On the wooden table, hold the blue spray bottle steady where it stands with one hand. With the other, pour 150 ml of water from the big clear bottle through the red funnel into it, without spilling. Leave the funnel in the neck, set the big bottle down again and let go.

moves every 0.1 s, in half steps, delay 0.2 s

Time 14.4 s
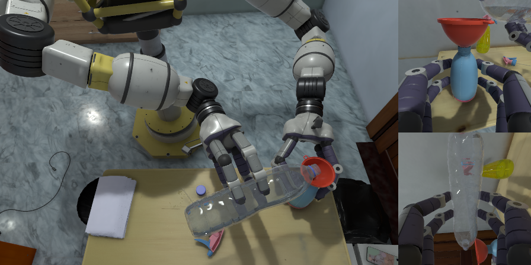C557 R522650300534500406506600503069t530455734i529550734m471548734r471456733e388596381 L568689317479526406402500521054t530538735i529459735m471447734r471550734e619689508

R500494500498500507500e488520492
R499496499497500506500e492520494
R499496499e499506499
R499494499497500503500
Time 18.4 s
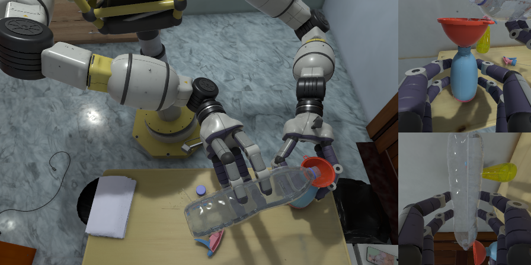C557 R522648300534500406500600500069t529455734i529550734m471548734r471456733e387598380 L568689317479526406402500521054t530538735i529459735m471447734r471550734e619690508

hold
hold
hold
hold
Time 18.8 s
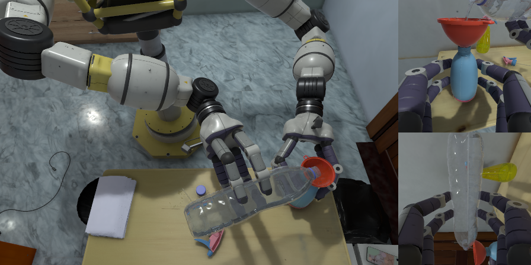C557 R522648300534500406500600500069t529455734i529550734m471548734r471456733e387598380 L568689317479526406402500521054t530538735i529459735m471447734r471550734e619690508

hold
hold
hold
hold
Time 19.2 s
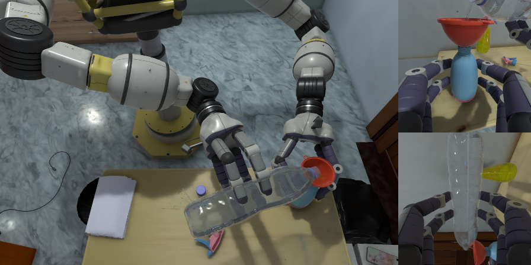C557 R522648300534500406500600500069t529455734i529550734m471548734r471456733e387598380 L568689317479526406402500521054t530538735i529459735m471447734r471550734e619690508

hold
hold
hold
hold
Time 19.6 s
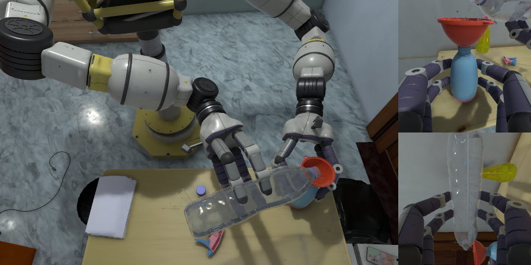C557 R522648300534500406500600500069t529455734i529550734m471548734r471456733e387598380 L568689317479526406402500521054t530538735i529459735m471447734r471550734e619690508

hold
hold
hold
hold
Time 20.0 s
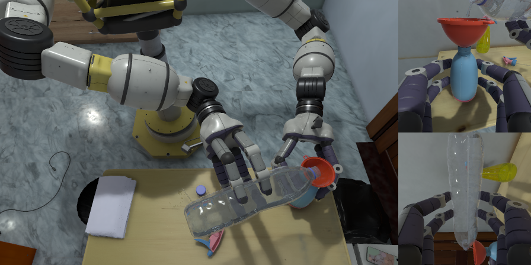C557 R522648300534500406500600500069t529455734i529550734m471548734r471456733e387598380 L568689317479526406402500521054t530538735i529459735m471447734r471550734e619690508

hold
hold
hold
hold
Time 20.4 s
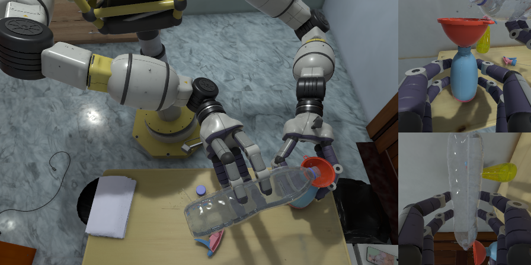C557 R522648300534500406500600500069t529455734i529550734m471548734r471456733e387598380 L568689317479526406402500521054t530538735i529459735m471447734r471550734e619690508

R500496500
hold
hold
hold
